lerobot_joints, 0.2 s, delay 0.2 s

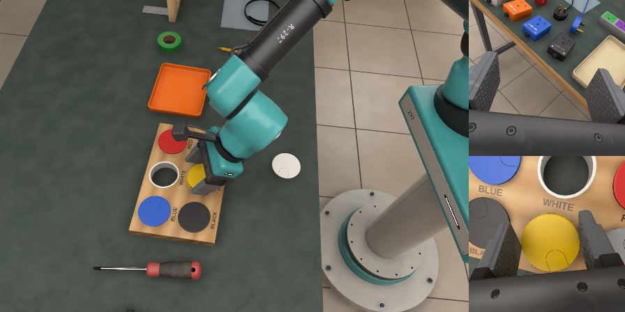R joints -17 55 77 125 -27 50, 752 40 58, 57 7 -82, 12 -99 -1, 64. L joints 19 4 144 17 -52 155, 423 499 196, 83 46 -31, 49 -87 3, 94. Camera 761 391 739, -11 -49 -86, -99 11 6
{"right_j1.pos": -17.4, "right_j2.pos": 55.2, "right_j3.pos": 77.4, "right_j4.pos": 125.4, "right_j5.pos": -27.1, "right_j6.pos": 50.0, "right_grip.pos": 68, "left_j1.pos": 19.4, "left_j2.pos": 4.0, "left_j3.pos": 144.4, "left_j4.pos": 16.8, "left_j5.pos": -51.8, "left_j6.pos": 155.3, "left_grip.pos": 100}

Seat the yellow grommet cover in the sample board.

{"right_j1.pos": -17.3, "right_j2.pos": 56.1, "right_j3.pos": 77.2, "right_j4.pos": 123.4, "right_j5.pos": -26.4, "right_j6.pos": 51.8, "right_grip.pos": 57, "left_j1.pos": 19.4, "left_j2.pos": 4.0, "left_j3.pos": 144.4, "left_j4.pos": 16.8, "left_j5.pos": -51.8, "left_j6.pos": 155.3, "left_grip.pos": 100}
